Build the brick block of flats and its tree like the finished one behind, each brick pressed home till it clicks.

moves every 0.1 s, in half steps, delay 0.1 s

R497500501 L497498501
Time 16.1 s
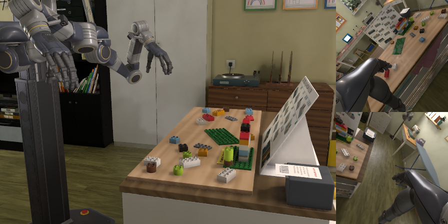C513 R431530480500600500580500441096t515488623i521606624m504606625r487607622l472604602e427503562 L489545656500600500419500559096t515512623i521394624m504394625r487393622l472396602e451555715

L497500501
L495510504499498504500
L489526510498494511500e475512505
L485544516498492518500e457520510
R496498499 L478560519496490521500e444528509
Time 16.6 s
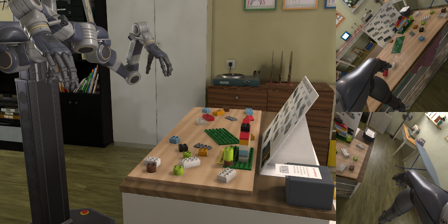C513 R431530480500600500580500440096t515488623i521606624m504606625r487607622l472604602e427503562 L488549657494600499418496557096t515512623i521394624m504394625r487393622l472396602e446557716

L469572518493486526500e432534506
L460578514489486531500e422538499
L452582507485486533500e414540492
L449580498483486534500e413540487
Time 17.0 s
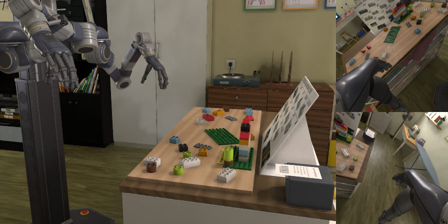C513 R430530480500600500580500441096t515488623i521606624m504606625r487607622l472604602e427502561 L480565660473596491415481550096t515512623i521394624m504394625r487393622l472396602e429566716

L444574487479486532500e417540474
L444564476477486528500e420540465
L451554466475488524500e430536461
L459542461475492520500e442532460
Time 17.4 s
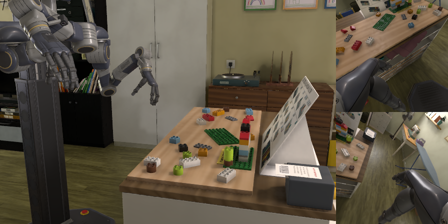C513 R430530480500600500580500440096t515488623i521606624m504606625r487607622l472604602e427503561 L468581656454584472416469545096t515512623i521394624m504394625r487393622l472396602e411575709

L464530460477494516500e452528459
L472520463481494511500e464522464
L481512471485494509500e474516471
L487506480490496505500
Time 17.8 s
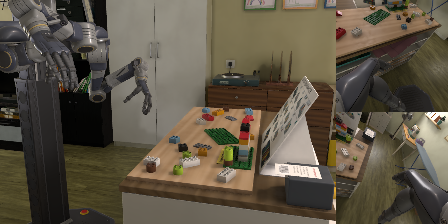C513 R430530480500600500580500440096t515488623i521606624m504606625r487607622l472604602e427503561 L461587646446571455418467546096t515512623i521394624m504394625r487393622l472396602e402580701

L493502488
hold
L497498501500500500500
hold
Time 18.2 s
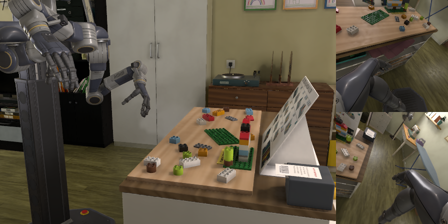C513 R430530480500600500580500440096t515488623i521606624m504606625r487607622l472604602e427503561 L460587644446570453418467546096t515512623i521394624m504394625r487393622l472396602e401581699

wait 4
L496498502
hold
hold
hold
L498500499
L496500495497500501500
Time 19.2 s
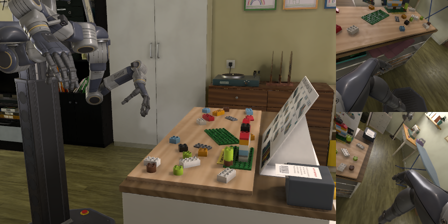C513 R430530480500600500580500440096t515488623i521606624m504606625r487607622l472604602e427503561 L460587645446570453418467546096t515512623i521394624m504394625r487393622l472396602e401580699

L493502488493498503500
L491502480491498503500
L490502472486498503500e489518469
L489500462482496505500e486524455
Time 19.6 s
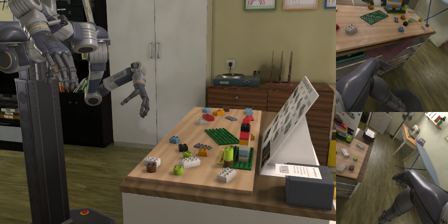C513 R430530480500600500580500440096t515488623i521606624m504606625r487607622l472604602e427503561 L459587641445566449418468547096t515512623i521394624m504394625r487393622l472396602e398583695

L491496451478496505500e487526446
L495490445476496501500e490526439
L502482439472496499500e495528430
L509470434472496496500e506528425
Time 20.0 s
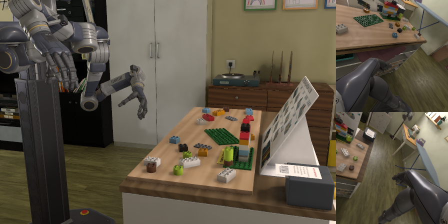C513 R430530480500600500580500440096t515488623i521606624m504606625r487607622l472604602e427503561 L458586630446555437417475550096t515512623i521394624m504394625r487393622l472396602e396589682

L518458433469496492500e517526423
L525448435470498488500e529524423
L533440442473498483500e541522426
L537432450476498478500e551518433
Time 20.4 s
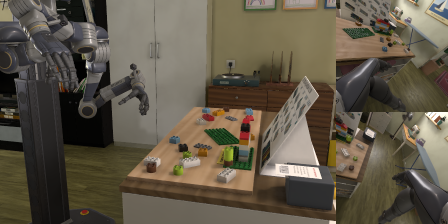C513 R430530480500600500580500440096t515488623i521606624m504606625r487607622l472604602e427503562 L464574613451542424415495552096t515512623i521394624m504394625r487393622l472396602e402594665

L539426459479498474500e559514443
L540426468484498473500
L539428477488498471500
L534432484492500471500e571500479
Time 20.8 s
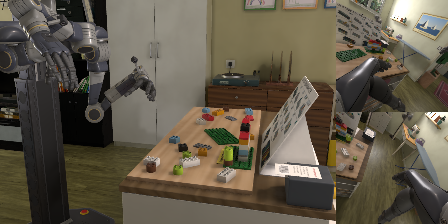C513 R430530480500600500580500440096t515488623i521606624m504606625r487607622l472604602e427503562 L473558605461541418416520550096t515512623i521394624m504394625r487393622l472396602e416596654

L528438490496498473500e567496496
L525446497500498474500e564496504
L520454499502498475500e558494507
L516464501503498481500e547492509
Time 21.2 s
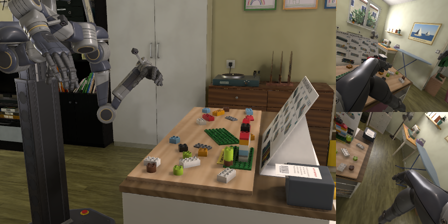C513 R430530480500600500580500440096t515488623i521606624m504606625r487607622l472604602e427503562 L480546604470548417421536550096t515512623i521394624m504394625r487393622l472396602e431595654

L512472503504498483500e537492512
L508480503503498488500e528494511
L503486502503498492500e519496508
L502492501
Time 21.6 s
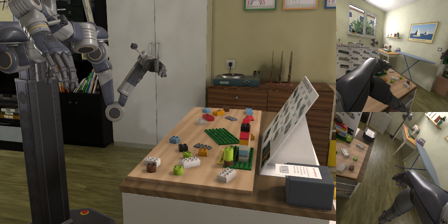C513 R430530480500600500580500440096t515488623i521606624m504606625r487607622l472604602e427503562 L482542604476553419424542550096t515512623i521394624m504394625r487393622l472396602e437594656

hold
hold
hold
L497498501501500498500
L499496502502500497500
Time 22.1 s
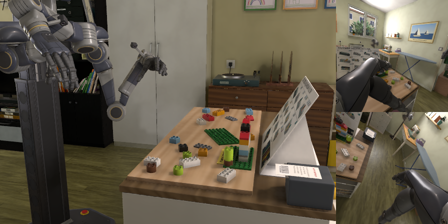C513 R430530480500600500580500440096t515488623i521606624m504606625r487607622l472604602e427503562 L482542604476553419424542550096t515512623i521394624m504394625r487393622l472396602e438594656

L503490502503500492500e515494510
L507486504505500489500e523492520
L510484507509498487500e531488525
L512484508513496484500e537486531
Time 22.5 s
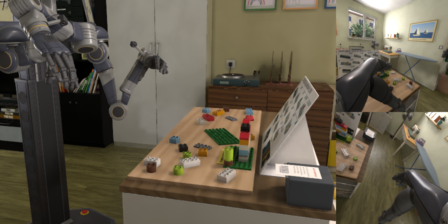C513 R430530480500600500580500440096t515488623i521606624m504606625r487607622l472604602e427502562 L484540605480557420427545551096t515512623i521394624m504394625r487393622l472396602e443592660

L512486510516496482500e540482541
L513490513520496480500e542476553
L515496517525494480500e538470566
L518504524529494481500e533464574
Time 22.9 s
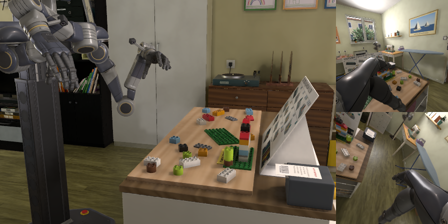C513 R430530480500600500580500440096t515488623i521606624m504606625r487607622l472604602e427503562 L488538608493572431432547556096t515512623i521394624m504394625r487393622l472396602e451587671

L518514531533492483500e523460582
L518526538538490486500e513456590
L518538545540490490500e504452593
L518546552539488495500e492450593
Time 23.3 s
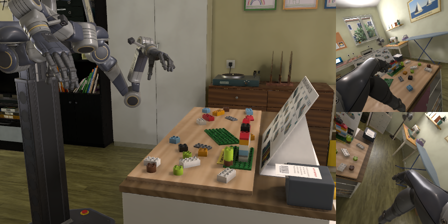C513 R430530480500600500580500440096t515488623i521606624m504606625r487607622l472604602e427502562 L493545617505588453433538564096t515512623i521394624m504394625r487393622l472396602e455577690

L516552560539488499500e480448590
L510554566538488503500e473446582
L504556567534486506500e465446573
L498552565532486506500e462452561
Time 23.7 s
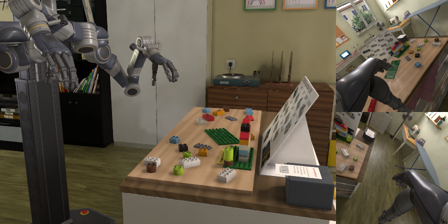C513 R430530480500600500580500441096t515488623i521606624m504606625r487607622l472604602e427502561 L497557632506598480426518564096t515512623i521394624m504394625r487393622l472396602e448566709

L494546561528490509500e466456552
L494538553523492508500e471462541
L493530543517492506500e474472529
L493520529511494505500e484482518
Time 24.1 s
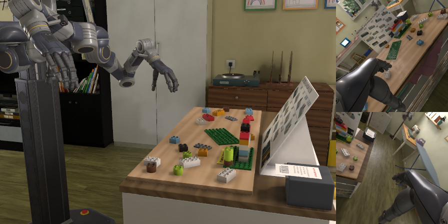C513 R430530480500600500580500440096t515488623i521606624m504606625r487607622l472604602e427502562 L496566643502600496421504561096t515512623i521394624m504394625r487393622l472396602e441558718

L493508515e492490509
hold
hold
hold
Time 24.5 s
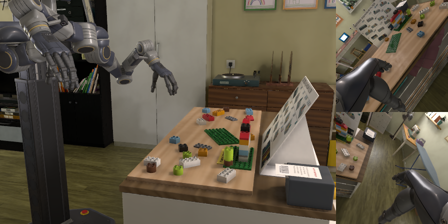C513 R430530480500600500580500440096t515488623i521606624m504606625r487607622l472604602e427503561 L495568646500600500420500560096t515512623i521394624m504394625r487393622l472396602e439557719

hold
B502500502
B508501508
B519503519
B531504530
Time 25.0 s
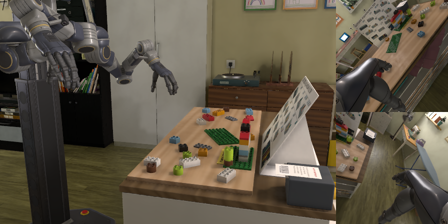C513 R436530480500600500582500443096t515488623i521606624m504606625r487607622l472604602e432503561 L497567648501600500418501558096t515512623i521394624m504394625r487393622l472396602e440557719

L507504497 B540506539
B547507545
B552508550
B554509552
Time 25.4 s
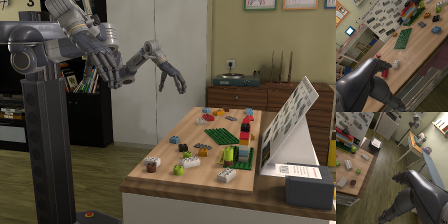C513 R469530480500600500588500452096t515488623i521606624m504606625r487607622l472604602e458503561 L510568654500600500412500548096t515512623i521394624m504394625r487393622l472396602e445557718

B553509552
B550508549
B545507544
B537506537
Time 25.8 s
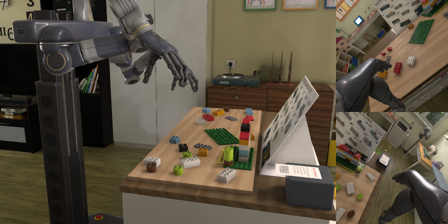C513 R516530489499600500595501468096t515488623i521606624m504606625r487607622l472604602e487502565 L526568667500600500405500533096t515512623i521394624m504394625r487393622l472396602e450557719

B527504528
B517502517
hold
hold
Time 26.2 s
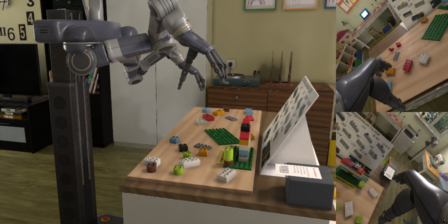C513 R531530494499600500596501474096t515488623i521606624m504606625r487607622l472604602e498502568 L531568672500600500404500527096t515512623i521394624m504394625r487393622l472396602e452557719

hold
hold
hold
hold
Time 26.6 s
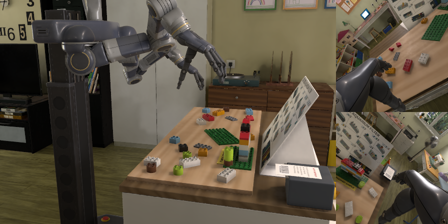C513 R530530493500600500596500473096t515488623i521606624m504606625r487607622l472604602e498503568 L530568671500600500404500527096t515512623i521394624m504394625r487393622l472396602e452557719

hold
hold
hold
R498494499 L498494499
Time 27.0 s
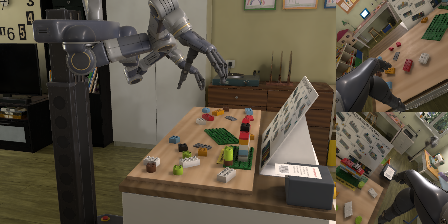C513 R530530493500600500596500473096t515488623i521606624m504606625r487607622l472604602e498503568 L531568671500600500404500527096t515512623i521394624m504394625r487393622l472396602e452557719

R498482499e501482498 L498480499e504482501
R498464499e501466498 L498464499e503464499
R497452498e501456498 L497450498e503452502
R497450498e499456497 L497448498e505452503
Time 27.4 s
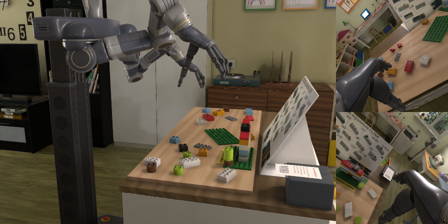C513 R530523493500600500596500473096t515488623i521606624m504606625r487607622l472604602e498496568 L531561671500600500404500527096t515512623i521394624m504394625r487393622l472396602e453550720

R497452498e499456497 L497452498e506456502
R497458498e501460498 L498458499e504460501
R498466499e500464500 L498464499e501462498
R498478499e501470503 L498476499e493472496
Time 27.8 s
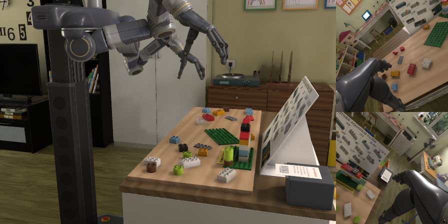C513 R530514493500600500596500473096t515488623i521606624m504606625r487607622l472604602e498487568 L531551671500600500404500527096t515512623i521394624m504394625r487393622l472396602e453541720

hold
hold
hold
hold
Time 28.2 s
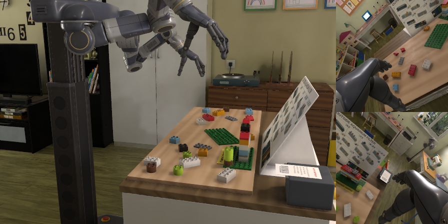C513 R530513493500600500596500473096t515488623i521606624m504606625r487607622l472604602e498485568 L531551671500600500404500527096t515512623i521394624m504394625r487393622l472396602e452540719

hold
hold
Ri501500500r500494501l500499500
Ri502500500m501500500r500467498l502482507
Rm502500500r502439474l505451500
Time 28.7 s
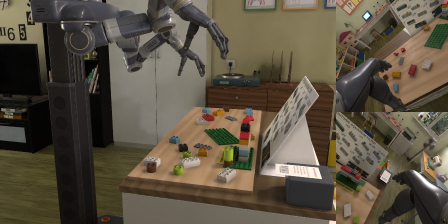C513 R530513493500600500596500473096t515488623i523605624m505606625r487582621l473592607e498485568 L531551671500600500404500527096t515512623i521394624m504394625r487393622l472396602e453539719

Ri502500500m502500500r502447453l507439474
Rr504473453l505459452
Rl503486463
Rr500499492l500500483
